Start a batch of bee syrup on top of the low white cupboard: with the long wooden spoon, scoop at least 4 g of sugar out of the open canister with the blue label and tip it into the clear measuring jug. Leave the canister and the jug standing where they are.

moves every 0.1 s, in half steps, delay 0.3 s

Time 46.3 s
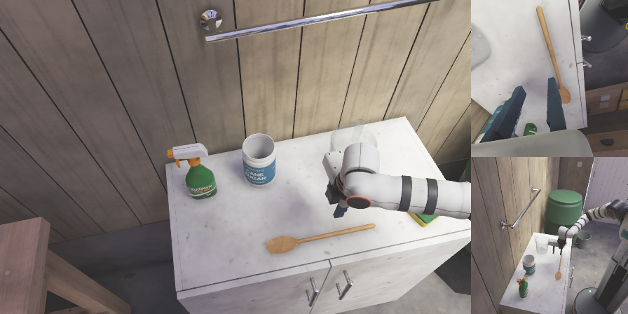C555 R549699344495600499519500402048e609633310

hold
hold
hold
hold
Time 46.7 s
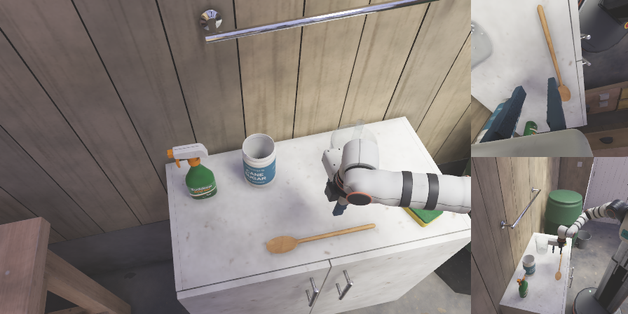C555 R548698344494600499519500402048e609631311

hold
hold
hold
hold
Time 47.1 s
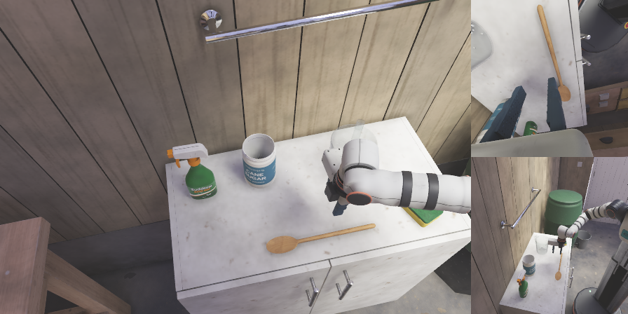C555 R548698344494600499519500402048e609631311

hold
hold
hold
hold
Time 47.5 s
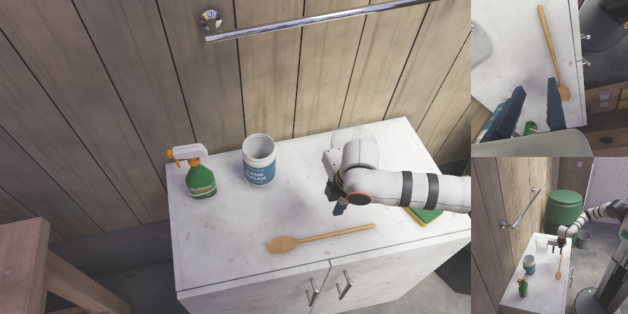C555 R548698344494600499519500402048e609631311

done
